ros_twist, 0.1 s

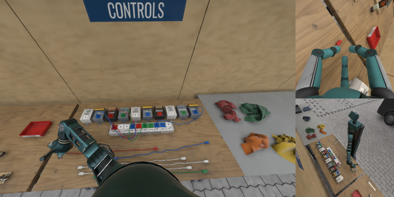R 401 507 94, 13 69 -71, 92 19 35, 26, tips 0 -22 153, 19 11 152, -18 11 152. Base. Camera 109 -13 757, 69 -11 -72, -16 -99 0

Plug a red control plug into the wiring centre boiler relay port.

twist: {linear: {x: -0.001, y: -0.002, z: -0.098}, angular: {x: 0.00, y: 0.00, z: 0.00}}
gripper: {position: 0.027}
thumb: {thumb_x: 0.000, thumb_y: 0.000, thumb_z: 0.000}
index: {index_x: 0.000, index_y: 0.000, index_z: 0.000}
middle: {middle_x: 0.000, middle_y: 0.000, middle_z: 0.000}
cmd_vel: {linear: {x: 0.000, y: 0.000}, angular: {z: 0.00}}
